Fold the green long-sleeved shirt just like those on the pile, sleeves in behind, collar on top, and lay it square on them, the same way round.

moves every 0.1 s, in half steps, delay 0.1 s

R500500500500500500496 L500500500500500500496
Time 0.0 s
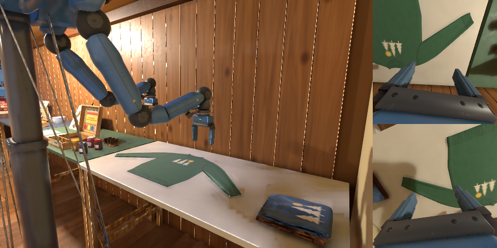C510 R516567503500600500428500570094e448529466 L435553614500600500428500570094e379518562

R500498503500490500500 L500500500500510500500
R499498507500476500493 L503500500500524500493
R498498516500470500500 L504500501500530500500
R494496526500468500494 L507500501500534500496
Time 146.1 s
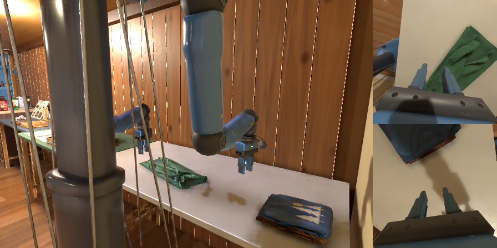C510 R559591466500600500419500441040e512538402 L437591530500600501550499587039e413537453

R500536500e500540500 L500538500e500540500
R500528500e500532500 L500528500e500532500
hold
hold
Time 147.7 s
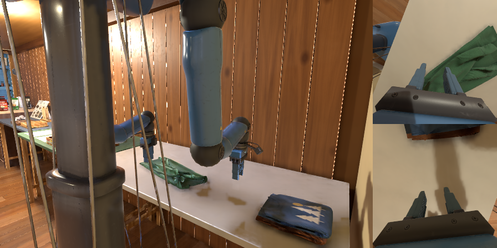C510 R552599473500600503449502414045e511546402 L446599522502600501522499597044e413546449

R465502531502472499503 L543502464499480498504
R463502535503472501500 L545502463499480498500
R463502535503472501500 L547502459499478498505
R461502536503472501500 L549502458499478498500
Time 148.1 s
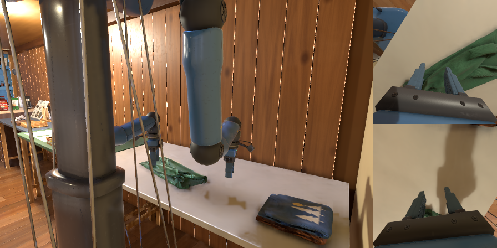C510 R545599479500600504466503406048e511546405 L454599515502600501508498600047e412546446

R459502537503470501500 L549502458501480497500
R461500539503470501500 L549502458501480497500
R461500536503472501504 L552502458499480498500
R461502536503472501500 L550502459499480498500
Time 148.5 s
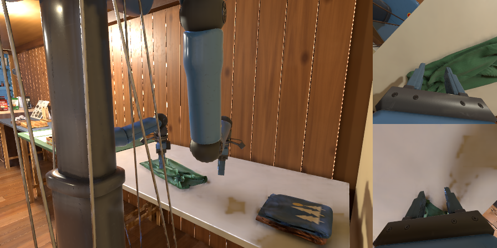C510 R535600488498600505491505401048e511545409 L467600505503600502490498599049e412547444

R461502536503472501505 L548502460499478498504
R465502534503472501500 L546504460499478498500
R466502533504470500504 L545502463501480497505
R467502530504470500500 L540502466501480497500
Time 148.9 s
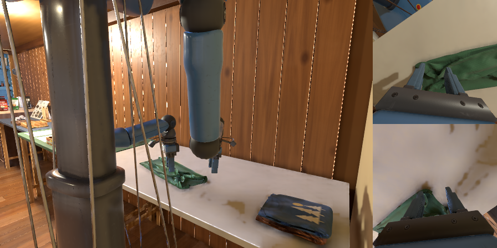C510 R527600496497600507513507401054e511544414 L478600496504600503474498596049e413546444

R468502527502472499500 L538500467498478497506
R472500527502472499500 L534500472498478497500
R476500522503472501503 L532502475499480498500
R480500517503472501500 L525502480499480498500
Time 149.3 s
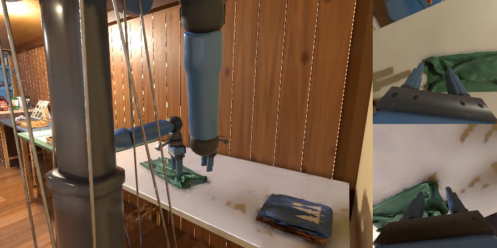C510 R520601502496600508535509407057e510543418 L486601489505600503458499591055e415546444

R483500515503472501500 L520500483501480497503
R489500509503472501500 L513500487501480497500
R493500504502472499500 L507500493499480498500
R497500502502484499500 L505500497500488500500
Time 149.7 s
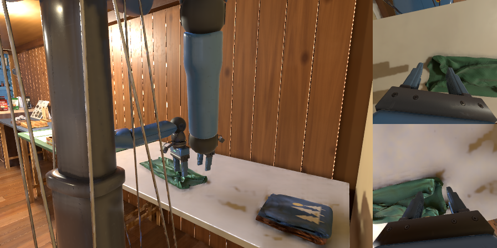C510 R517601505494599509555510417057e510543420 L490601486506600504444500583058e417546444

R498500501500496500500 L502500499500496500500
hold
hold
hold
hold
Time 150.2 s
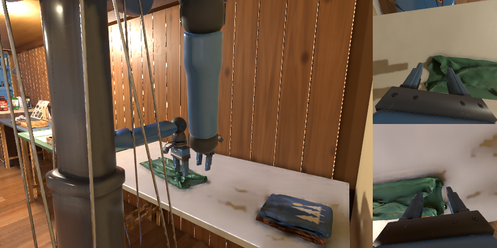C510 R517601505494599508558510419057e510543421 L490601485506600504441500581058e417546444

L498498501
hold
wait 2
R500502500500500500503 L499504498
R501508502 L499508498
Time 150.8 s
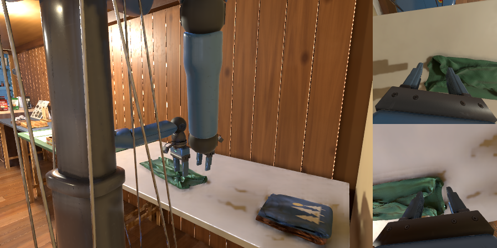C510 R517601505494599508558510419057e510543421 L490601486506600504441500581058e417546444

R501514502 L500514500
R501520502499500498500 L500520500501500502503
R503526501 L500524500
R501528502 L501528502
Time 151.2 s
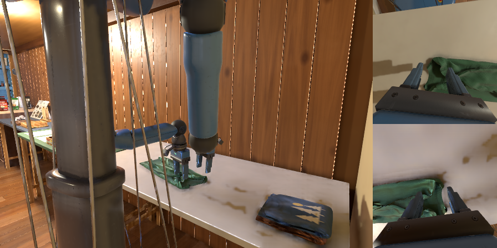C510 R517605506495600508558509419060e510542422 L490605485505600505441499581058e417546444

R500530500 L499532503
R501532502497498499503 L498532501500500500504
R501532502 L500530500
R501528502 L501528502501500502500
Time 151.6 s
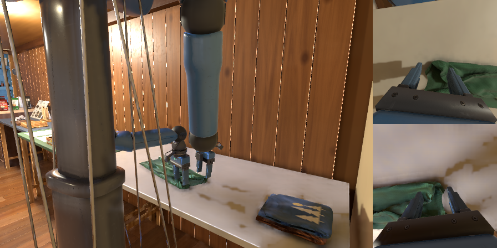C510 R518612506495600506559508420060e510542423 L490612486505600504441499581062e417546444

R501524502 L501526502
R503522501 L500522500
R502516499499500498500 L499516498498500501500
R500510500 L500510500
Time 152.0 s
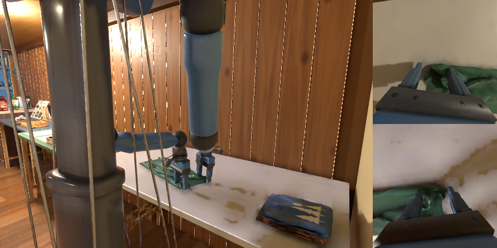C510 R518617506495600506559508420063e510541425 L490617486504600505441498581062e418546445

L500504500
hold
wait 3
R500500500 L500502500
R500502500 L500504500
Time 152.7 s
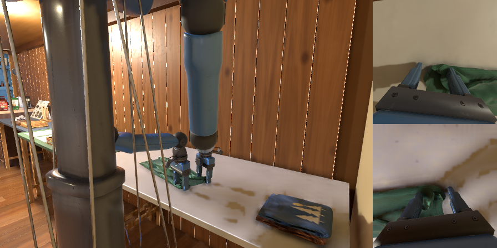C510 R518618506496600506559507420063e510541426 L490618486503600504441499581062e419546445

L500506500
R500502500500500500495 L500506500500500500495
L500506500
R500502500
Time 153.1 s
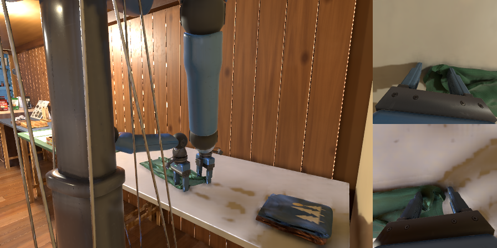C510 R518619506496600506559507420063e510541426 L490619486503600504441499581062e419546445

hold
R500502500 L500504500500500500500
R500502500
R500502500500500500494 L500504500500500500495
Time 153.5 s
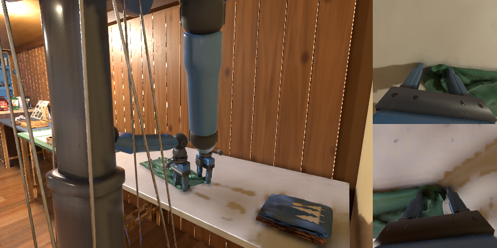C510 R518619506496600506559507420058e510541426 L490620486503600505441498581058e419546445

R499502503
R498502504500500500494 L498504501497500499494
R496502505 L497504502
R496502505500500500494 L497504502499500498493
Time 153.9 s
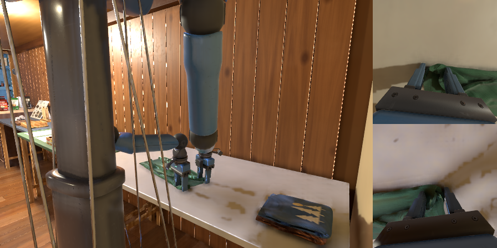C510 R518620507496600506559507420046e510541426 L490620487503600505441497581047e420546446

R496502505 L496504505
R498502504500500500495 L496504505497500499494
R498504504 L496504505
R498504504500500500494 L497506502500500500494
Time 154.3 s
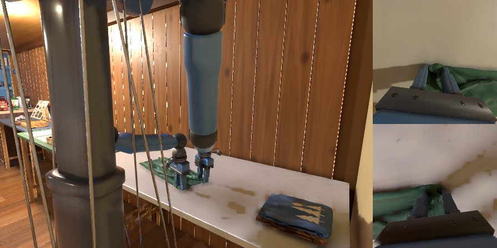C510 R517620508496600506559508420035e510540427 L489620488503600505441498581034e419546446

R496504505 L495506503
R496504505499500498493 L495504503498500501494
R498504504 L496506505
R498506504498500501494 L496506505499500498494
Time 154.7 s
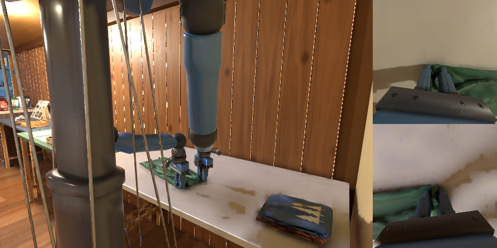C510 R516620509496600506559508420023e510540429 L488620488503600505441498581023e419546446

R498506504
R498506504500500500494 L497506502498500501494
R498504504 L496506505
R498504504498500501495 L496506505498500501495
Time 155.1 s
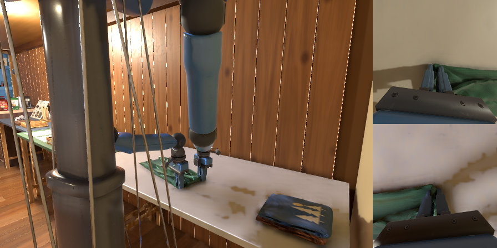C510 R516620509496600506559508420013e510539430 L488620489503600505441498581012e419546446

R496504505 L494506506
R496506505 L494506506
R496506505 L493506504
R498504504 L493506504
